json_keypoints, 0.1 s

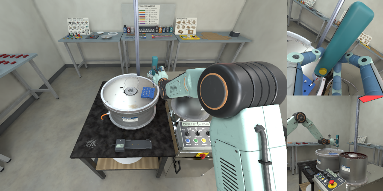R 729 115 342, 98 16 -11, 16 -99 0, 23, tips 0 -33 146, 8 11 141, -8 11 142. Base. Head -1 43. Camera 58 209 737, 74 -1 -68, -2 -100 0
{"arm": {"points": [610.9, 95.7, 355.5, 725.2, 136.0, 342.3, 732.1, 93.1, 342.5], "thumb": [0.0, -32.6, 146.2], "index": [7.8, 10.7, 141.4], "middle": [-7.9, 10.8, 141.6]}, "base": [0.0, 0.0, 0.000], "head": [-0.016, 0.743]}

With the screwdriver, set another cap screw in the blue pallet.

{"arm": {"points": [613.9, 98.5, 351.4, 729.5, 131.5, 338.4, 734.0, 103.5, 338.5], "thumb": [0.0, 6.0, 124.5], "index": [10.6, -14.3, 134.2], "middle": [-9.4, -14.1, 134.2]}, "base": [-0.1, 0.2, 0.000]}
